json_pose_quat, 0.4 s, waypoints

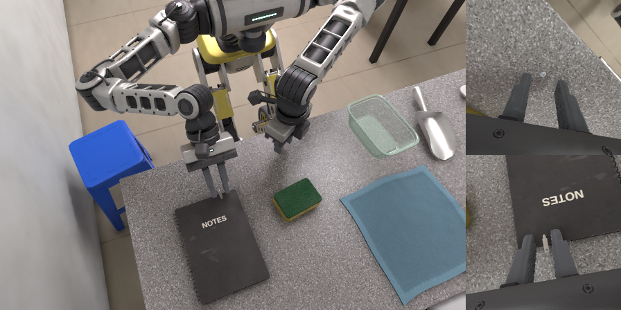R 527 -280 36, 62 0 -79, 0 -100 0, 20. L 464 -91 31, 0 0 -100, -50 87 0, 30. Camera 807 -338 691, -47 16 -87, 34 94 -2
{"right": {"position": [0.527, -0.280, 0.036], "rotation": [0.000, -0.945, -0.001, -0.326], "gripper": 0.020}, "left": {"position": [0.464, -0.091, 0.031], "rotation": [0.000, 0.257, -0.966, 0.000], "gripper": 0.030}}

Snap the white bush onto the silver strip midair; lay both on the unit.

{"right": {"position": [0.521, -0.280, 0.036], "rotation": [-0.002, -0.945, -0.005, -0.326]}}
